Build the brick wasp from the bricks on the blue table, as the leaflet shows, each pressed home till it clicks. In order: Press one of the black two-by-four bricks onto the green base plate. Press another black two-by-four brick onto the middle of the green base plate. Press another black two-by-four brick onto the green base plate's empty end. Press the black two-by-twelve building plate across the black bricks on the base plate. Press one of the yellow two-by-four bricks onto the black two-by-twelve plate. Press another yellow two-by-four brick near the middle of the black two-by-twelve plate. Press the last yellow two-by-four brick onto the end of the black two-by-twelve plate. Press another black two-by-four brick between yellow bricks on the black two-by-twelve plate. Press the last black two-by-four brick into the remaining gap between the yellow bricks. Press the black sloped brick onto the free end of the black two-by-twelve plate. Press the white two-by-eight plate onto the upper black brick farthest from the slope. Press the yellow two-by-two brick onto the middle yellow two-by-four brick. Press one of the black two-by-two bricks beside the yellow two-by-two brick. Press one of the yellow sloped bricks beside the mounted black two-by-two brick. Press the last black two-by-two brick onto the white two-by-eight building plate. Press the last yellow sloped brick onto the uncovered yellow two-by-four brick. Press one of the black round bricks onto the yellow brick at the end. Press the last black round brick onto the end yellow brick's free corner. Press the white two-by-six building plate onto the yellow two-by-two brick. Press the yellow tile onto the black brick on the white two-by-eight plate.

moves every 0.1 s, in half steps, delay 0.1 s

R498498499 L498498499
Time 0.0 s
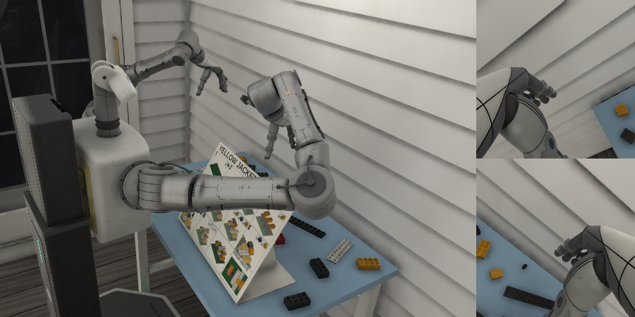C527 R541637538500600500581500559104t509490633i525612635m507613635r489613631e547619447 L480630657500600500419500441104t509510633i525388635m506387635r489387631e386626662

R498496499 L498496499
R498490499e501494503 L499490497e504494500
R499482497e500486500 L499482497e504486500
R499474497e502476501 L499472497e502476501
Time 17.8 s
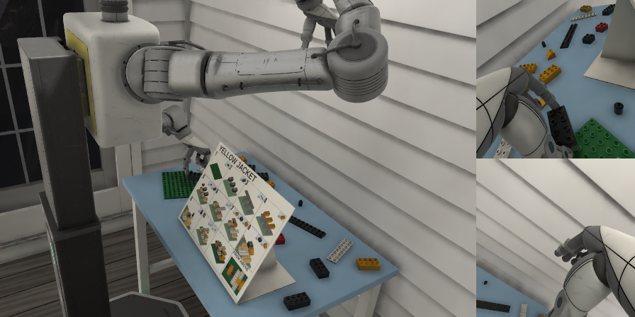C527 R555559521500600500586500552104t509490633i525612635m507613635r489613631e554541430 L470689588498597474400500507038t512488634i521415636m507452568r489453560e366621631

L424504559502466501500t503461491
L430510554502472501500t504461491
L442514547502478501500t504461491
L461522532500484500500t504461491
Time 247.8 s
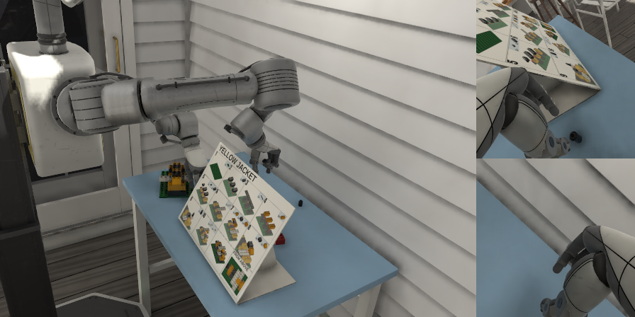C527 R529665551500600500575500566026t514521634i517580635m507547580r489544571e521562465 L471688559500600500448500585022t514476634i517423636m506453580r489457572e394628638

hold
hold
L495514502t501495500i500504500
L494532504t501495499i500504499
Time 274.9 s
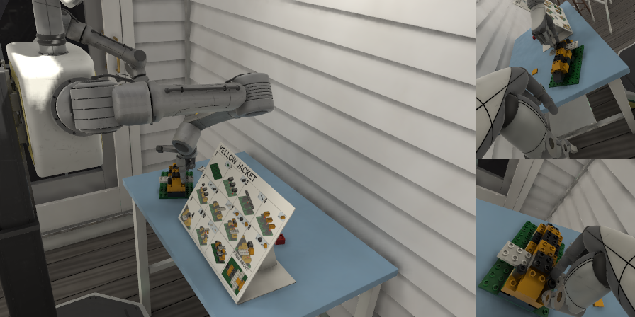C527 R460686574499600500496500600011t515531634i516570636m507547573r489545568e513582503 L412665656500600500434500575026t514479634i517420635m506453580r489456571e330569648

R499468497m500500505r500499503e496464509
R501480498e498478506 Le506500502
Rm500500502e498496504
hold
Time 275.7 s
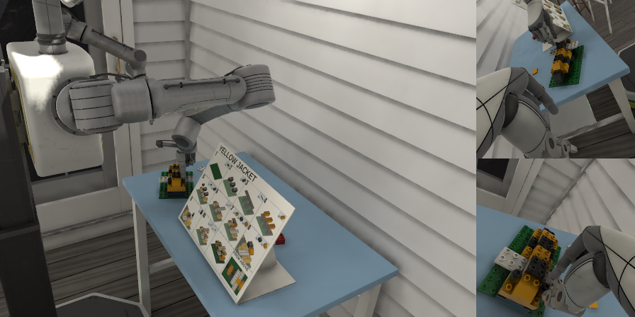C527 R460681574499600500496500600008t516533634i517567636m507547580r489544571e512576503 L412665656500600500434500575026t514479634i517420635m506453580r489456571e330568648

Rt501504500i501493499
Rt501503500i501494500
Rt500503500
Rt500504500i500496500
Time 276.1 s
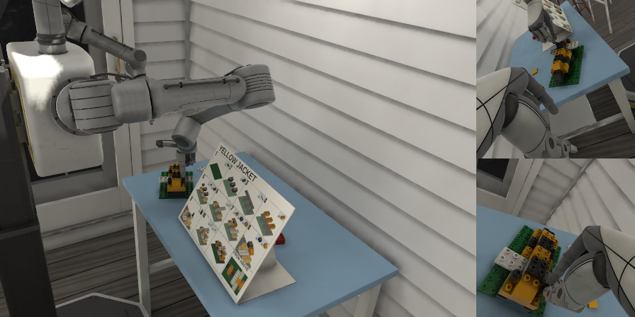C527 R460681574499600500496500600000t516537634i518559636m507547580r489544571e512576503 L412665656500600500434500575026t514479634i517420635m506453580r489456571e330568648

Ri500496500
Rt501504501
Rt500504500
Rt501505500
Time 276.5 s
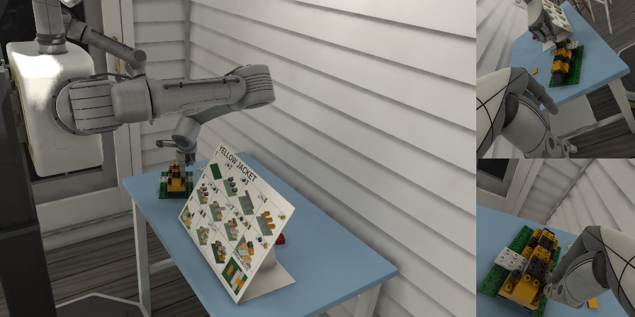C527 R460681574499600500496500600000t517541635i518555635m507547580r489544571e512576503 L412665656500600500434500575026t514479634i517420635m506453580r489456571e330568648

R500500496t500504498i500497499
R498500495t501505498i501496499m500500498r500500498
Ri501497499m500500497
R499502497t501506499i501496499r500500497
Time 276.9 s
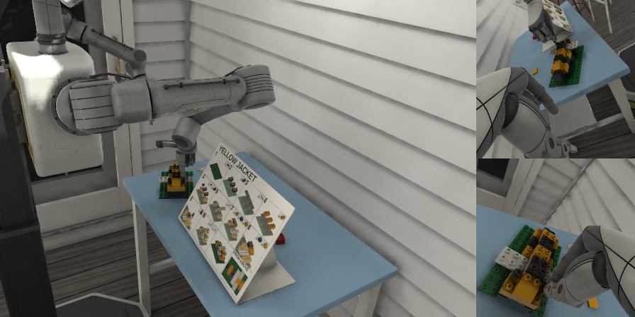C527 R460682574499600500496500600000t517542634i518554635m507547579r489544570e512577503 L412665656500600500434500575026t514479634i517420635m506453580r489456571e330568648

R499506497m500500497r500500497
R499510497t501505499i500498499
R499510497i500497499
R499510497t501504498m500500499r500501499
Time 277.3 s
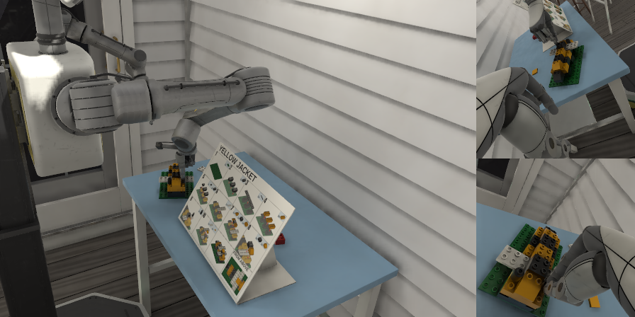C527 R460683574499600500496500600000t517543635i518555636m507547576r489544567e512578503 L412665656500600500434500575026t514479634i517420635m506453580r489456571e330568648

R500512496m500501499
R500510496m500501498
Rt502514495i502488495m500500499
R501506498
R502502496t501514496i502486495
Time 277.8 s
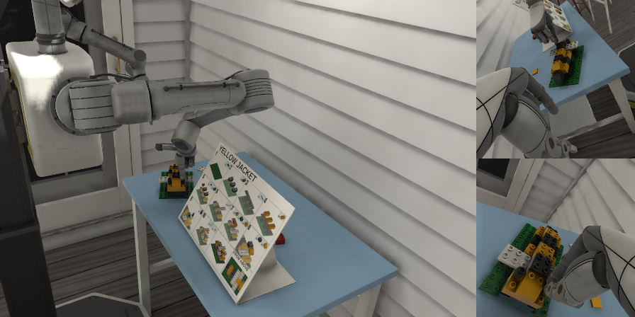C527 R460684574499600500496500600000t517542634i518554635m507548574r489545566e512579503 L412665656500600500434500575026t514479634i517420635m506453580r489456571e330568648

Rt501508498i502492497
Rt501508498m500500501r500500501
Rt501508498
Ri501491497m500500502
R499502497
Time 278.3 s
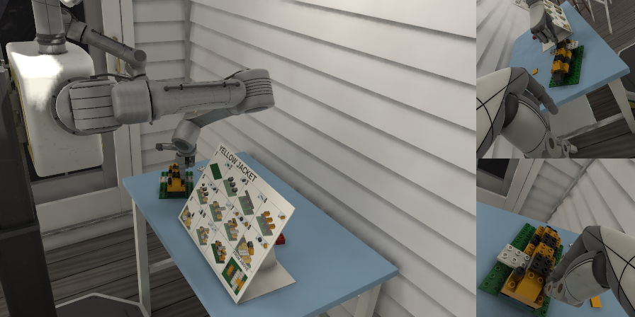C527 R460684574499600500496500600000t517542635i519554635m507547575r489545567e512579503 L412665656500600500434500575026t514479634i517420635m506453580r489456571e330568648

Lt500501500i500498501
Rt501509497r500499501 Lt499507501i499491502
Rt501509497 Lt497518501i499480501
Lt496525500i500477499
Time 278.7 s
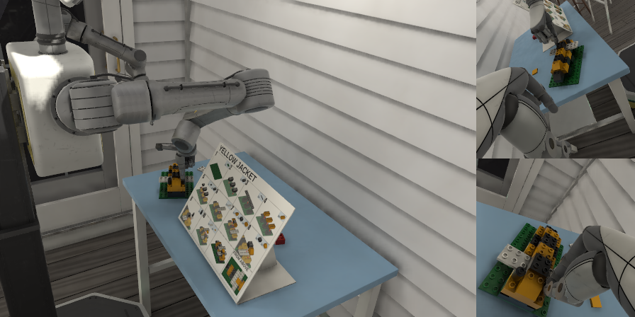C527 R460684574499600500496500600000t517542635i519553635m507547576r489544568e512579503 L412665656500600500434500575033t513483635i516413637m506453580r489456571e330568648

Lt496524498i500479497
Rt501510497
Rt501510497 Li500494499
Rt501509497
